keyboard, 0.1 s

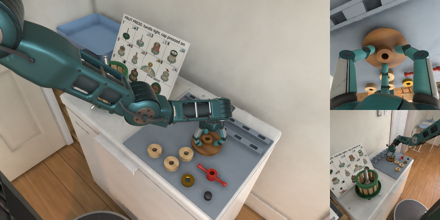R 171 749 595, 0 100 1, 1 1 -100, 56, tips 0 -36 152, 31 18 152, -31 18 153. Base. Camera 789, 1 71 71, 100 -1 0

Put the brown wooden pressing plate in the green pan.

> x17 thumb 0 5 0 index -4 -3 0 middle 4 -2 0
